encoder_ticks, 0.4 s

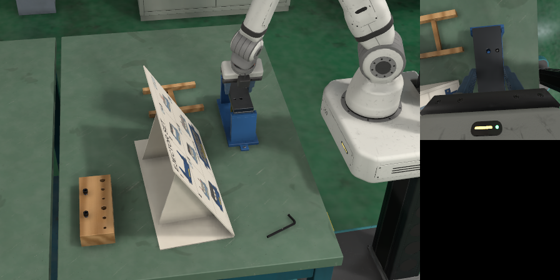R joints 17 25 138 -63 24 -45, 390 -188 968, -2 -38 -93, -100 5 0, 56. Torso joints 601. Base. Camera 807 1393 2195, -16 -74 -66, -98 20 1
2244,2334,3615,1330,2325,1541,56,601,0,0,2048

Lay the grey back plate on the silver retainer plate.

2244,2338,3613,1324,2323,1546,71,601,0,0,2048
